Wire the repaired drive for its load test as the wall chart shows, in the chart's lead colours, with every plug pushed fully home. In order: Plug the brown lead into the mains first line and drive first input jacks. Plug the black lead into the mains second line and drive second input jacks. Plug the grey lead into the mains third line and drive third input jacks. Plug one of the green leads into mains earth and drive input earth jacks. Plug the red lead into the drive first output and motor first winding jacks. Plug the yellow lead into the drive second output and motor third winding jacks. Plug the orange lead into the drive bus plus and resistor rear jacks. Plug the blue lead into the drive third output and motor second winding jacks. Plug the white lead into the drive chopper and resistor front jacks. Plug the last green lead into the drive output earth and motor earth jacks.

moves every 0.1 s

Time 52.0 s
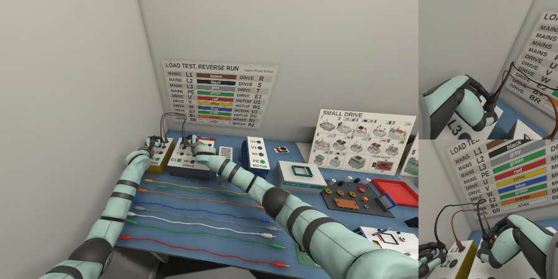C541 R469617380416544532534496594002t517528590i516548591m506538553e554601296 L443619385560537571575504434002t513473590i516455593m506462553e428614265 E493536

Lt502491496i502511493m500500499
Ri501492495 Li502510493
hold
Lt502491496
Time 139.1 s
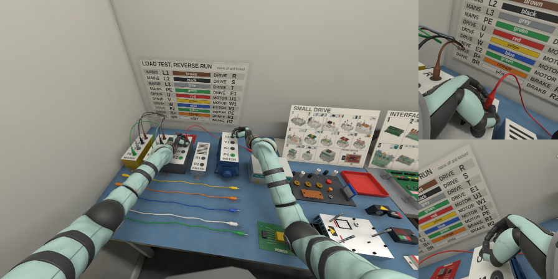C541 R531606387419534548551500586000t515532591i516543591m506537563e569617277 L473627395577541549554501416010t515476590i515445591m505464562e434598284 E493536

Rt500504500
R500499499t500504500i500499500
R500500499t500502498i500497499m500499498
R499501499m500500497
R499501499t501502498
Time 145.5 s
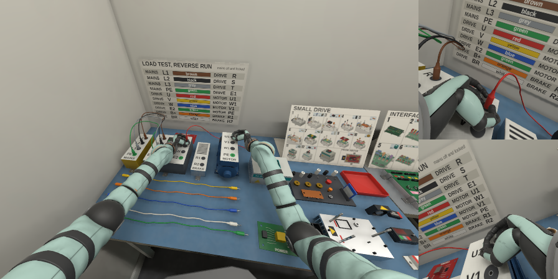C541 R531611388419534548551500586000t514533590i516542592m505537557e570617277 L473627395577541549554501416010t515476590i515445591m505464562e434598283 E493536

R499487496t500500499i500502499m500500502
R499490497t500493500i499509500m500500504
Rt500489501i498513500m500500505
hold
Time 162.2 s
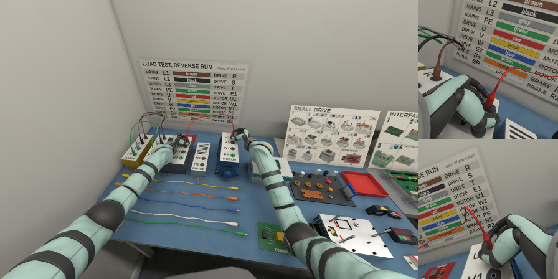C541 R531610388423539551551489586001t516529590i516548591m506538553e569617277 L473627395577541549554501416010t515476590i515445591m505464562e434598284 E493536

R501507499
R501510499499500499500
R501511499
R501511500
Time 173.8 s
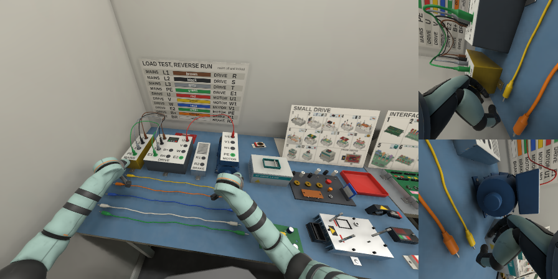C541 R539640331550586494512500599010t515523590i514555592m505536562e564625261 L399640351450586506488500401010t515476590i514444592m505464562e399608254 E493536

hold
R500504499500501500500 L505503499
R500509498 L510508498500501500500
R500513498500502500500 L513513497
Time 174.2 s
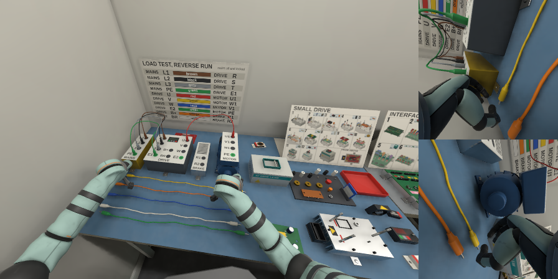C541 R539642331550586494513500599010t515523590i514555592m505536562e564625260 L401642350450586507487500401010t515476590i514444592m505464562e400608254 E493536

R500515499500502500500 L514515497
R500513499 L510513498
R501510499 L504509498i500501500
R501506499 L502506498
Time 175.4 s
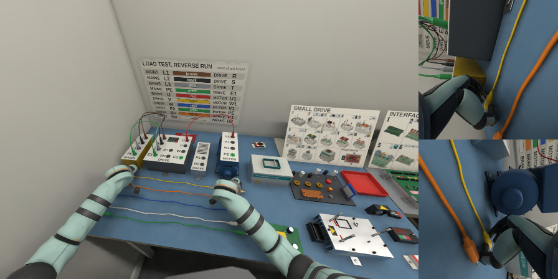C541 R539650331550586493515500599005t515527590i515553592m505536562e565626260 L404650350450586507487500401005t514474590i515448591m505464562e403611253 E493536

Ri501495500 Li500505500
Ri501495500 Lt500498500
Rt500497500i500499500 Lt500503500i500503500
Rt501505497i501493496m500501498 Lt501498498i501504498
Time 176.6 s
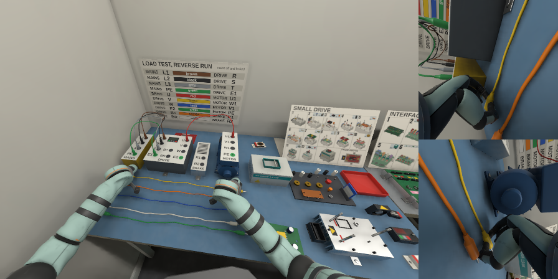C541 R539649331550586493514500599001t515529590i515549591m505536555e565626259 L404649349450586507487500401002t515472590i515451592m505464556e403611253 E493536

R499483500e495498504 L501483499t502485491i503515490m500500497
R498479499m500501498e493498505 L503479499t501489494i502511493
R497478499 L504477499t501493496i502508495m500500498
R498485499 L503483499m500499499
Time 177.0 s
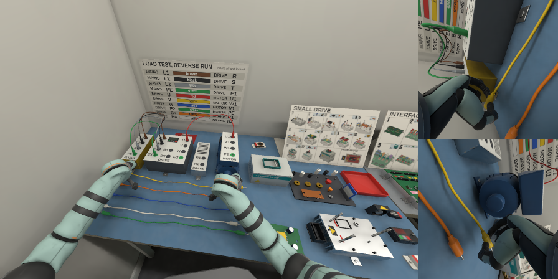C541 R538641331550586493514500599002t515528589i517549591m505537553e562625261 L406641350450586507487500401001t514471589i518452591m505464553e403610254 E493536

R500493500 L501492499m500499499
Li499508496
hold
hold
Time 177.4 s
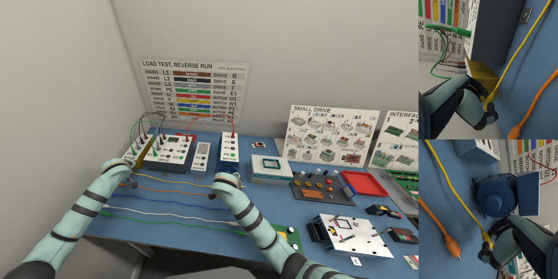C541 R538640331550586493515500599002t515528589i517549591m505537553e561625261 L406640349450586507487500401002t515472589i515452591m505463553e403610254 E493536

hold
hold
R496482500500500501500 L507482494500499499500
R492463503501500503500 L514465490500497498500
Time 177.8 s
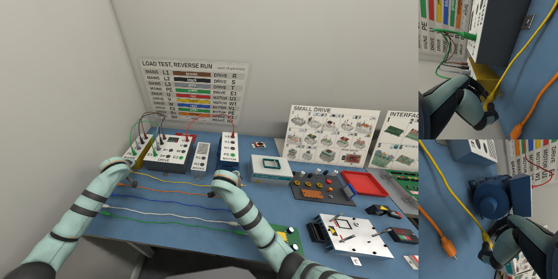C541 R536635331549587493514500599002t515528589i517549591m505537553e559625261 L407635348451587506488500401002t515472589i515452591m505463553e403610254 E493536

R490451510504500509500t501507497i500492495e477492516 L523454488501494494500t502491497i502508495
R490447518507501514500t502509496i501490494e478489522 L531449488503491488500t502490496i502510494
R493450524510502519500t501506498i500493496m500501499e482487524 L536452490503489483500t502488495i503512493
R495456528512502523500t501509496i501492495e490487524 L538457493503488480500t502486493i503514491
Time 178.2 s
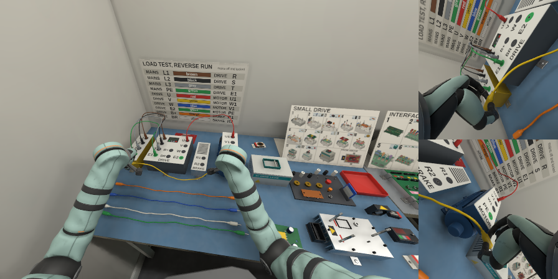C541 R532613341526596503517492598002t515528590i516548591m505538553e549621270 L422616344469595504502505400002t515472590i515452591m505463553e413613259 E493536

R496463529512503524500t501511495i501490493e498488522 L538463496504487478500t502484492i503515490
R497468528512504524500t502513494i503488492e508490521 L537468497504487477500t502483491i504516489e537500519
R498472525512505525500t502514493i503487491e519490522 L536472501504487477500e522493519
R498475523510507525500t502516492i503485490e526490521 L534474506503487476500t502487494i503513492m500499499e510489519
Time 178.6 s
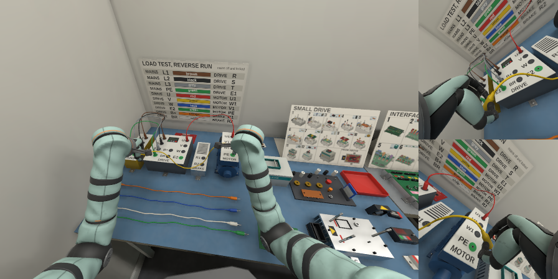C541 R529602352494598517527485595002t515529589i515548591m505538552e551616279 L436604343498600507522507403001t515471590i515452591m505463553e427613267 E493536

R498478520507509525500t502516491i504484489e524489518 L533477512502487476500t501491496i502510494e503485519
R497481517505509525500t502517491i504483489e519491514 L533480517501487475500t501489495i502512493e498483519
R497485512502510525500e517492511 L531483522501488475500t502487493i503514491e499483519
R497488508499512525500e516493509 L529486527500488475500t502485492i503515490m500500501e499482518
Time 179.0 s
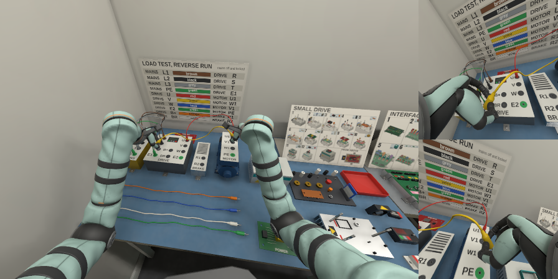C541 R526593361458586528547495588002t515529590i515548591m505538552e560612285 L454595353537592512543495410002t515471590i517452592m505462552e429606275 E493536

R497491505497513524500e515494507 L527489533499488475500t502483491i502517488e503482518
R498494502495513523500e513496504 L526492537499488475500e502481517
R499497501495513524500e504501498 L526497540500488474500e504484515
R500499501498511524500t502516492i503484489e504505493 L525504541502489475500t503484491e503487511
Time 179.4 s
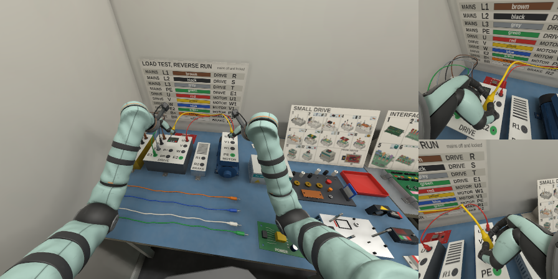C541 R524591363438571532560518578002t515529590i515548591m505538552e564610287 L465592368563576518552477418002t514471590i516452591m505462553e430598283 E493536

R505504504504505520500t502513494i503487491 L520520538507491479500e502499502
R510510507510499515500t502512495i503487492 L513535533513493485500e497508493
R511519507515496508500t502513494i503487491 L507543522518496491500e494518484
R509524505519495502500t502515493i503485490 L501543511520498495500e496523479
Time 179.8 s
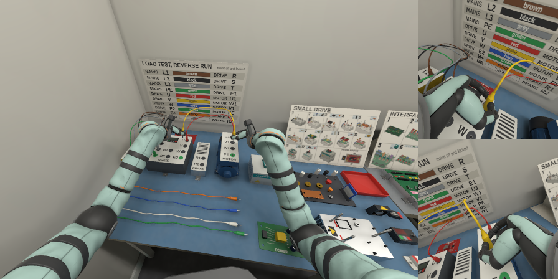C541 R527595366424551540557522579002t515529590i515548591m505538552e573616277 L472605383576555535554476419002t515471590i516452591m505462553e429600281 E493536

R505524502518497499500t502517491i504484488 L498536503518499497500
R502519499514499499500i504483488 L498526500515500498500
R500510499508500499500t502516492i504484489 L498514499509500499500t502485492i503515489
R499502499503500500500t501511495i502488492 L499504499t501490495i502511493m500500499
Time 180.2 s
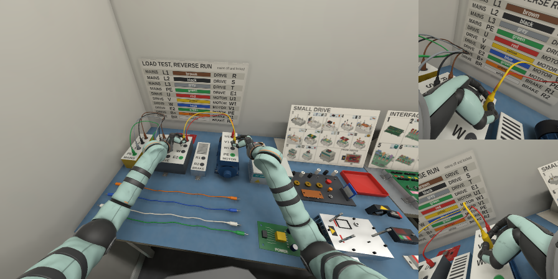C541 R529604367424543548555504584002t515529590i515548591m505538552e578620268 L472617385578543546554492416002t515471590i516452591m505462553e429607275 E493536

R499499499t501507497i502492495 Lt501494498i501508496
Li501508495
hold
R500498499
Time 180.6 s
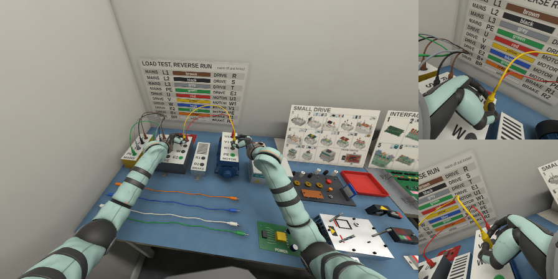C541 R529604367423543548555504584002t515528590i517548592m505538552e578621267 L472617385578543546554492416003t515472590i515452592m505462552e429607275 E493536

hold
hold
R499498499
L499498498
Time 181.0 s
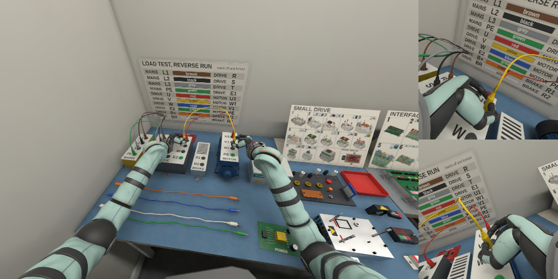C541 R528604367423543548555504584002t515528590i517548592m505538552e578621267 L472617385578543546554492416003t515472590i515452591m505462552e429607275 E493536

hold
R499498498
hold
R500498499
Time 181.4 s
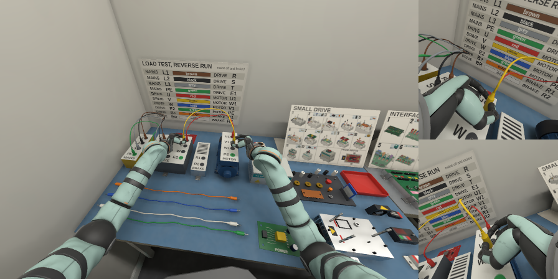C541 R528604367423543548555504584002t515528590i517548592m505538552e577621267 L472617385578543546554492416003t515472590i515452591m505462552e429607274 E493536

hold
hold
hold
hold
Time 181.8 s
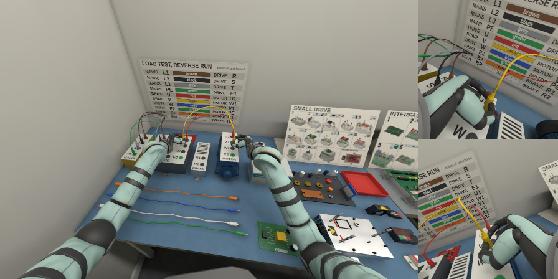C541 R528604367423543548555504584002t515528590i517548592m505538552e577621267 L472617385578543546554492416003t515472590i515452591m505462552e429607274 E493536

R500501499 L500502499503500500500
R500504499500500501500 L500505500505500500500
R499507499500500503500 L500508500507500500500
R499509499499500503500 L500510500509500500500
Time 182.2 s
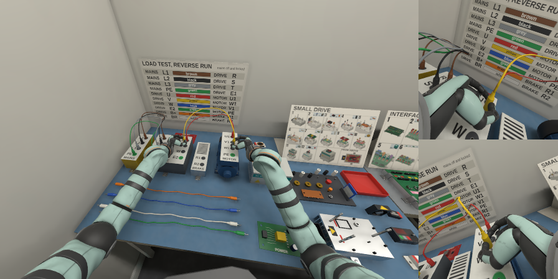C541 R528607367422541548554505584002t515528590i517548592m505538552e577621266 L472620385578540549554499416003t515472590i515452591m505462552e429608273 E493536

R500508499 L500508499507500500500
R500505499500500501500 L500506499
R500504499 L500504499
R500504499 L500503499
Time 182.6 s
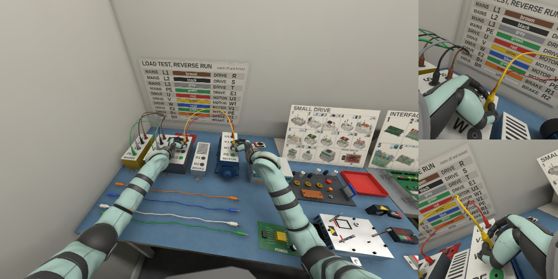C541 R528610367422540548554507584002t515528590i517548592m505538552e577622265 L472623385578537551554503416003t516472590i515452591m505462552e430609272 E493536

hold
L499501499t500491496m500500501
Rt503510496i501489493 Lt500489495i502510494
Rt503512495i501488492 L500500499t500488494i502512493
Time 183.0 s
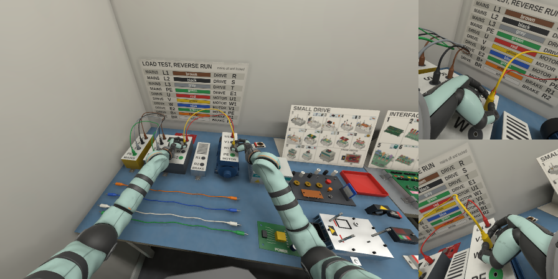C541 R528610368422540548554506584002t515528590i516548591m505538552e577622265 L472624386578537551554503416002t516472590i516452591m505462553e430609273 E493536

Rt503513494i502486491 Lt501486493i503513491
Rt503515493i503485490 Lt501485492i503515490
Rt503517492i503483488 Lt501483490i502516488
Rt503517491i504483487
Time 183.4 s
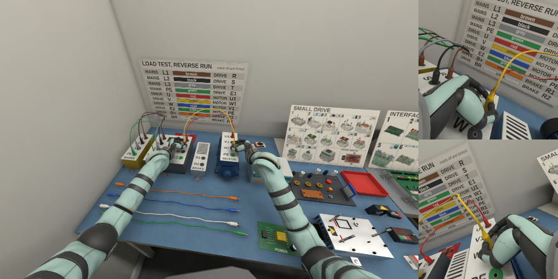C541 R528610368422540548554506584002t515529590i515548592m505538552e577622264 L472624385578537551554503416002t516471590i516452591m505462553e430609273 E493536

hold
Lt501483491
hold
hold
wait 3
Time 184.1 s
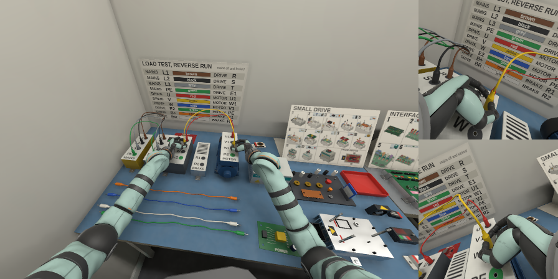C541 R528610368422540548554506584001t515529590i515549592m505538552e577622265 L472624385578537551554503416002t516471590i516452591m505462553e430609272 E493536

hold
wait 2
R500499498499500497500 L499499499500499502500
R499500498498500493500t503520489i505480483 L499500499499499504500t502480488i504519485
R499501499497500490500t504520488i506479482 L500501498499500506500i504520484
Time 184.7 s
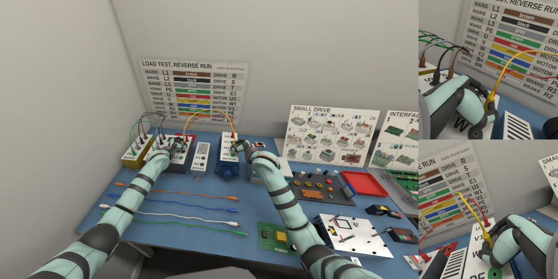C541 R528611368425546547555504584001t515530590i515549592m505538552e577622265 L472624385576541551554504416002t516471590i516452591m505462553e431610272 E493536

R499501499496499489500 L500503498498500507500t501479487
R500504499496499491500e503495508 L500505499498500505500t502479487
R500506498498500495500e503498503 L499507499
R500509499 L498510499
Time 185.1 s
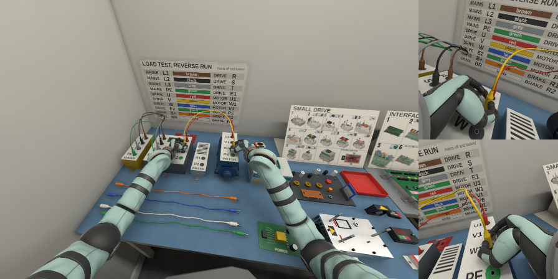C541 R528613368430555545554501584001t517530589i515549592m505538552e578620269 L472626386574545550554506416001t517470589i516452591m505462553e432609273 E493536

R500511500 L498512500
R501511500 L498512500
R501512500t501521487i505479484 L498513500499499501500
R501512500
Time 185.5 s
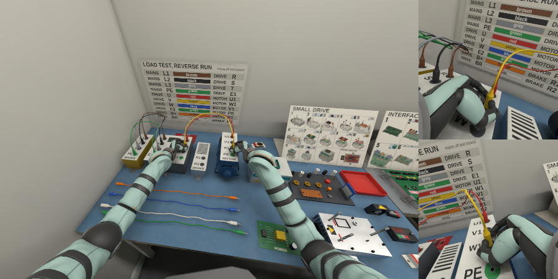C541 R528615369429555545554501584000t518531588i516549591m505538552e578621270 L472628387573545551554507416001t519470588i516452591m505462553e433609275 E493536

R502509500t500516492i504483489 Lt499485492i503516490
R501503500t500505498i501493497 L498504500t499495498i501506497
R501498499t500499500i499500500 L498499499t499501500i500499500
R501497499t500498500i500501499 L499498499499500500500t499502500
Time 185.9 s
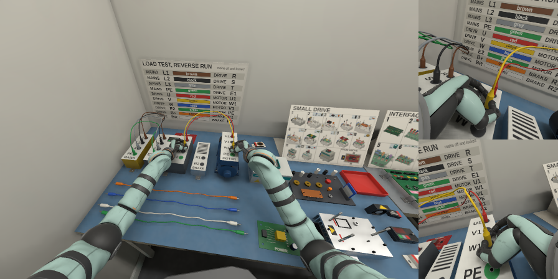C541 R528614368430556544554501584003t518529589i515550592m505538552e577620268 L472627386573547550554506416003t519472589i516451592m505462553e433609273 E493536

Rt500498500i500501499 L499498498t499502500i500498499
R500497498t500498500i500502500 Lt499502500
Rt499497501i499504500 Lt499504501i499496500
Rt499496502 Lt499504500
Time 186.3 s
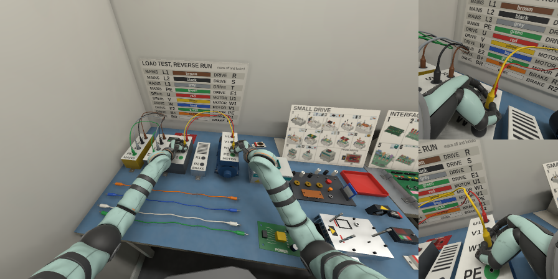C541 R528614367430556544554502584007t518526589i515553592m505538552e578620268 L472627385573547550554506416008t518475589i515448591m505462553e432610272 E493536

Rt499498500i500503499m500500501 Lt499502500i499496500m500500501
Rt498500500i500502500m500499504 Lt498500500m500501504
Rt498500500m500499505 Lt498500501i500498500m500500505
Rt498500501m500498507 Lt498500501m500500505
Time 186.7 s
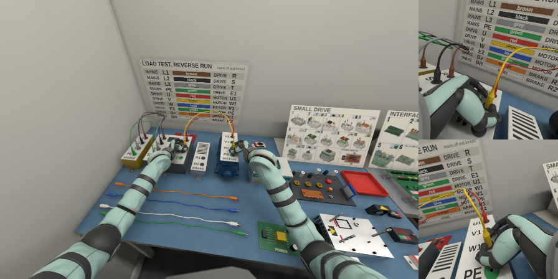C541 R528614367430556544554502584009t516524590i515555591m505537556e578620268 L472627385573546550554506416010t516476589i515445591m505462557e432610272 E493536

Rt498499501m500499506 Lt498500501m500500505
Lm500501504
Rm500500503 Lm500501503
R501498497 L498498497m500501502
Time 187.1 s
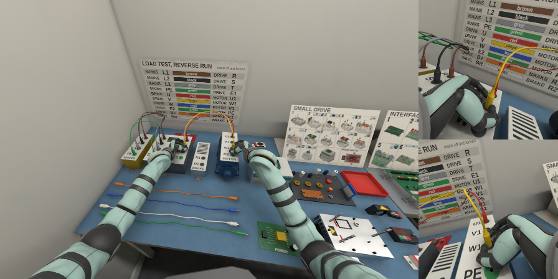C541 R528614367430556544554502584010t515523590i515555592m505536562e578620268 L472627385573546550554506416010t515477590i515444591m505463561e432610272 E493536

R508492486500501499500 L490493487502500502500
R515487474500502498500 L483488476505500504500
R512487465499501495500 L481488466508499509500
R506489462496499492500e509502487 L482489460509497515500e490521462
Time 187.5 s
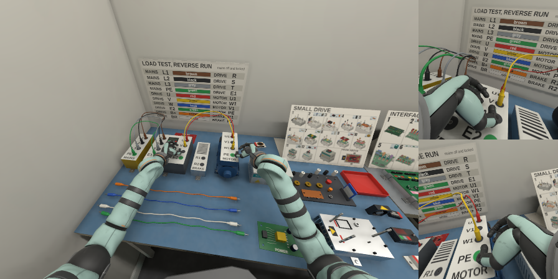C541 R533609356434560545556500583010t515523590i515555592m505536562e580622261 L464623374567550555554519418010t514477590i515444591m505464562e427616262 E493536

R500490472492494489500 L484488463506496520500
R495491483488489487500 L486488468502495524500
R492492491486487486500 L487488472500493526500
R491492495486487486500 L487487474499492526500
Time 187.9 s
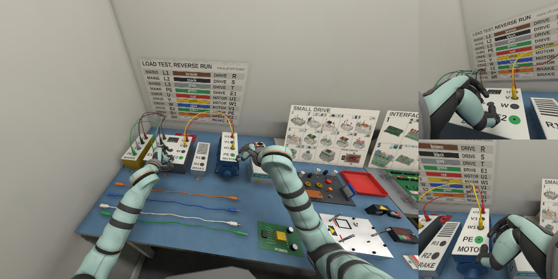C541 R531607348442578523543505590010t515523590i515555592m505536562e582619268 L457619360540568562550541423010t514477590i515444591m505464562e427622250 E493536

R491492496485486486500 L487487475498492526500
R490492496485485486500 L488487475497493526500e497502493
R490493495486486486500 L487488476496494526500e492500496
R490494495486486485500e497475533 L483490477495494526500e494500497
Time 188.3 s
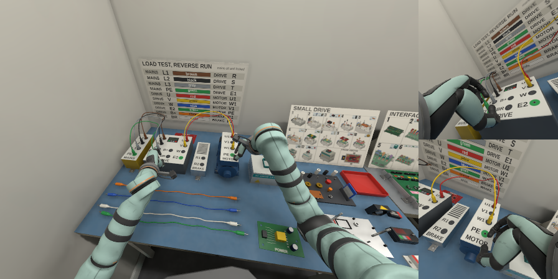C541 R528605346458591493525519595010t515523590i515555592m505536562e579611283 L450614350504579561538555426010t514477590i515444591m505464562e426624246 E493536

R491497493487486483500e509467533 L479492478493495526500e492499497
R493501490489487482500e518459531 L476495480490497525500
R495506486491489481500e520458527 L470499483486500523500
R497511483494491480500e516460522 L464502486483502521500
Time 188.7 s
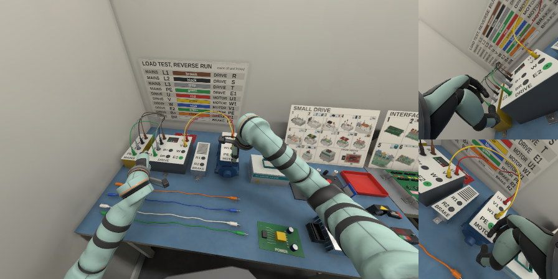C541 R526607340489596474514527595010t515523590i515555592m505536562e585594296 L437613341473584546520552417010t514477590i515444591m505464562e420623244 E493536

R500516479498493480500e513465516 L460506490480505516500
R503519477501494480500e509471512 L457510494477506511500
R504523476504496482500e505476510 L456514498475507508500
R505526475506497483500e500478510 L456517502475507506500
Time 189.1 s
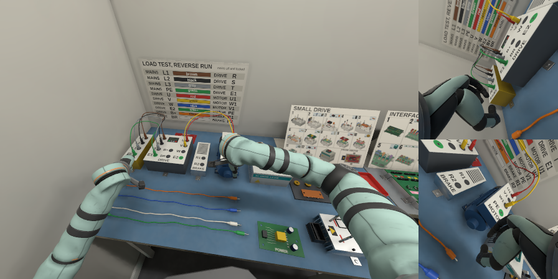C541 R528615332517596477514521597010t515523590i515555592m505536562e589581302 L420619339462590523506527404010t514477590i515444591m505464562e409618247 E493536

R505532475507497482500e491479513 L455523503476508506500
R504536477507497482500e480481515 L456528502479508507500
R502536482507498484500e472488514 L463531500487507507500
R499533488506498487500e470495511 L473530499495506506500
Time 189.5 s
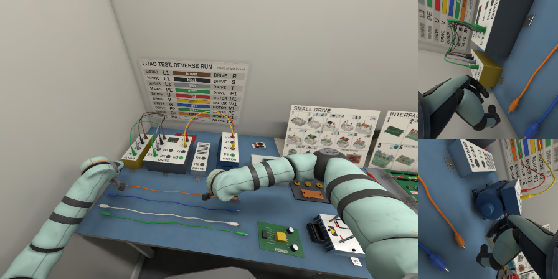C541 R531631324542590489514505599010t515523590i515555592m505536562e582573308 L401631339454589500493497400010t514476590i515444591m505464562e399610248 E493536

R498527494504499492500e474500507 L484526498502505505500
R498519498502499495500 L492520498505503503500
R499510499501499498500 L498510498
hold
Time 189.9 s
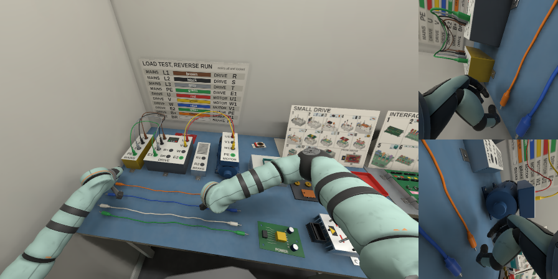C541 R530640323551586494513500599010t515523590i515555592m505536562e574574310 L396640339450586505489499401010t514476590i515444591m505464562e397610243 E493536

L502498499501500500500
hold
hold
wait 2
L501499500
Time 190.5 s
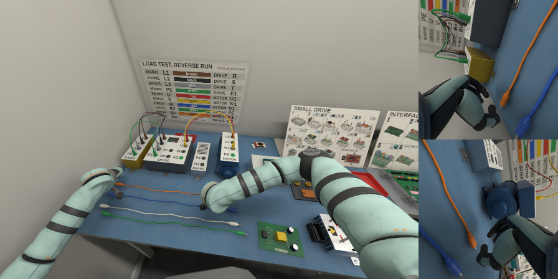C541 R530640323550586494512500599010t515523590i515555592m505536562e574574310 L396640339450586506489500401010t514476590i515444591m505464562e397610243 E493536

L502499500
R501499499
hold
hold
